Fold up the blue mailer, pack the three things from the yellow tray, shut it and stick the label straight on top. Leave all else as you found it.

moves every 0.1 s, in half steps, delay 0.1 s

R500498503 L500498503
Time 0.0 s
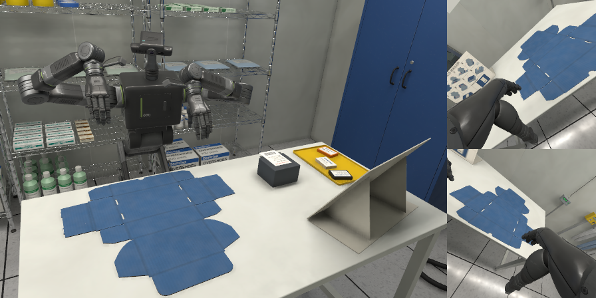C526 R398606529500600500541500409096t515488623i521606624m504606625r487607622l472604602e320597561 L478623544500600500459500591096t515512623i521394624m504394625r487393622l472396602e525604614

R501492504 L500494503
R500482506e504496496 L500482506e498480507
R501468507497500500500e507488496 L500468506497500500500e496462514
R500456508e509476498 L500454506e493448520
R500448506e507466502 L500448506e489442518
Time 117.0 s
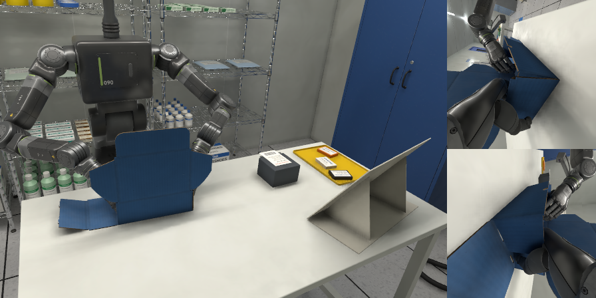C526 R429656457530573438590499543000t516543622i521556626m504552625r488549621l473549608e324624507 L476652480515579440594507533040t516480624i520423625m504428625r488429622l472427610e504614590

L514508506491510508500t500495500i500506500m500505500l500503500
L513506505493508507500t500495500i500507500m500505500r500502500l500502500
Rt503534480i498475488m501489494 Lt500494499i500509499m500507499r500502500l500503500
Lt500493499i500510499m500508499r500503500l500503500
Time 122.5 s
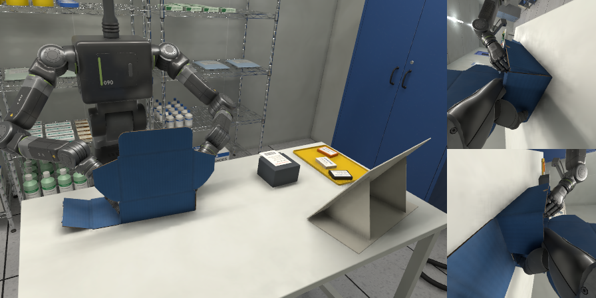C526 R429656458530573439590500543000t515542623i520554625m505553625r488551621l474550609e324624506 L480654482510578439595510529003t514465623i520447623m504447625r487446621l472445610e504615592

Li500517492r501505498
Lm503513493
hold
hold
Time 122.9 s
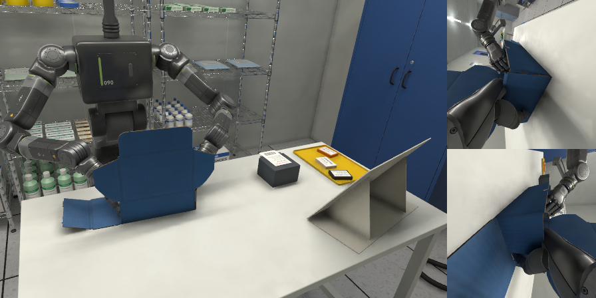C526 R429656458530573439590500543000t515542623i520554625m505553625r488551621l474550609e324624507 L479654482511579439595510529003t513466624i517447623m501448625r487447621l471446610e505614592

L503500497490504507500
L503508494487508509500
L502514496487508509500
L503522497491506505500
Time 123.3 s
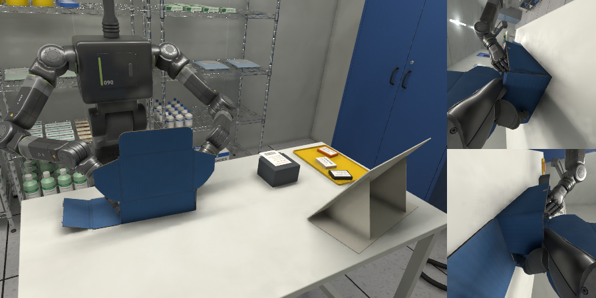C526 R429656458530573439590500543000t515542623i520554625m505553625r488551621l474550609e324624506 L479654482507577437595514527003t514467624i517449623m502449625r488447621l471446610e504615592

Ri499479490r501493496 L503530500
L503536500t507459478i503514493m503510494
hold
L503536500
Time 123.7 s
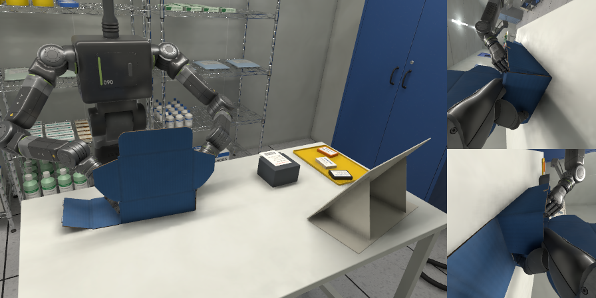C526 R429656458530573438590500543000t515542623i522554625m505553625r488551621l474551609e324624506 L479654482507577437595514528003t513467624i517449623m503449625r488447621l471446610e503616592

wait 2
Lt506465483i503510495m501509495r500503499
Lt505471488i503507497m501507496r500502499
Lt505474491i502505498m501506497l501503499
Lt504477492i500504498m500505497
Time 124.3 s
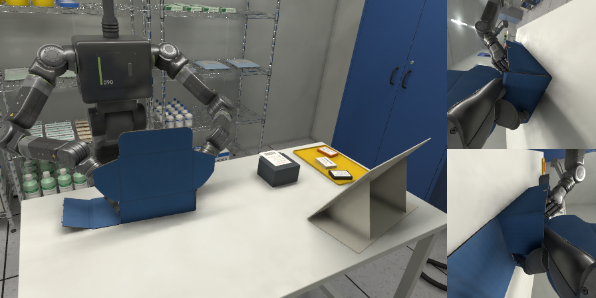C526 R429656458530573438590500543000t515542623i522554625m505553625r488551621l474551609e325624506 L479654482507577437595514528004t513467624i520449623m504448625r487447621l472446610e503616592

Lt503479493i500503499r500501500l501502499
Lt503480494i500502499m500504498
Lt503481494
Lt503482494i500501499
Lt503483495
Lt503485496i500500501m500503498
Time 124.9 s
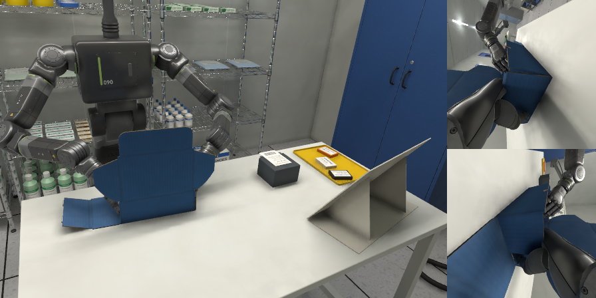C526 R429656458530573438590500543000t515542623i522554625m505553625r488551621l474551609e325624506 L479654482507577437595514528005t513468624i520448623m504448625r487447621l472446610e503616592

Lt503487497i500499501m500503499
Lt503488497m500502499
Lt502489497i500499500
hold
Lt502490498i500499500
hold
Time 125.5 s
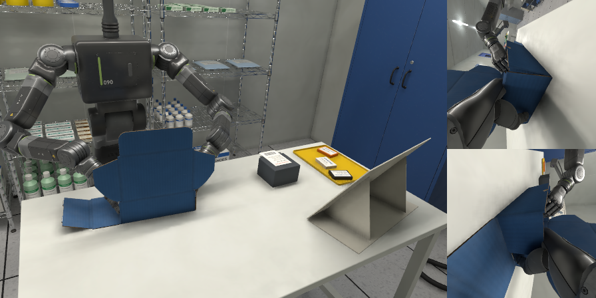C526 R429656458530573438590500543000t515542623i522554625m505553625r488551621l474551609e325624506 L479654482506577437595515528007t513469624i520446624m504448625r487447621l472446610e503616592

Li500499500
Rt504535479l502497498
hold
Lt503488497
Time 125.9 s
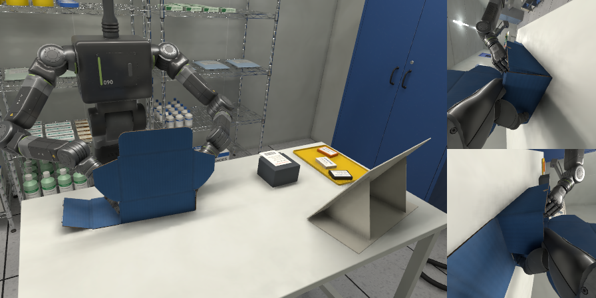C526 R429656458530573438590500543000t515542623i522554625m505553625r488551621l474551609e325624506 L479654481506577437595515527008t513469625i520445624m504448625r487447621l472446610e503616592

L504526502496504498500t504476492i500507498m501505498r501502499
Rl502498499 L503516503496502496500t506463483i499514494m501509495r501504498l501503499
L503504503497500494500t507458478i499516492m501511494r501505498
L503494503499498496500e509490510
